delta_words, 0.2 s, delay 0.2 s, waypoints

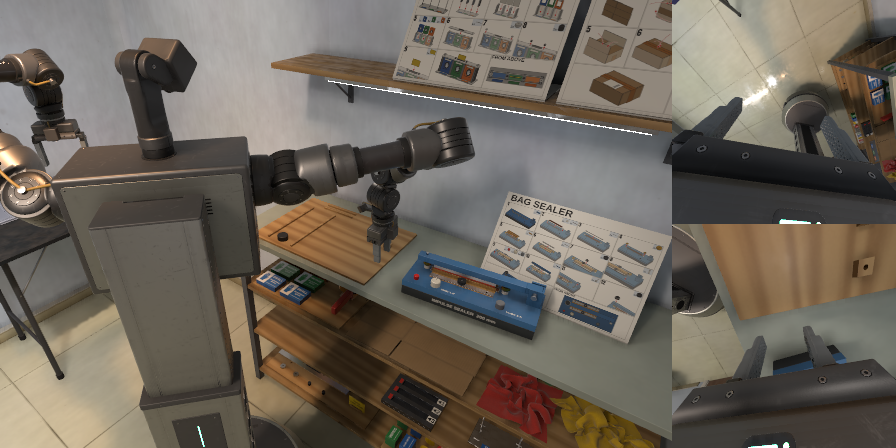R 141 773 1102, 4 100 7, 56 -8 82, 53. L -827 506 1222, 0 100 0, 98 0 19, 110. Base. Camera 864, 0 52 86, 100 1 0

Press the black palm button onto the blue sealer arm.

R left 77 down 24 away 48 tipnear 1 ccw 17 tipright 1 L left 1 near 1 B500500501
